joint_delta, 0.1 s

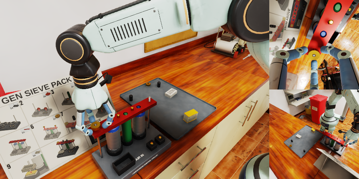R joints -41 35 68 -4 72 -128, 456 385 199, 0 -1 -100, -98 18 0, 37, tips 0 -26 146, 23 13 147, -23 14 147. Torso joints 307. Base. Camera 98 545 570, 62 -56 -55, -68 -73 -2

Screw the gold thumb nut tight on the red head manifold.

R500499502500497230501t500500500i500500499m500500499 B500500500
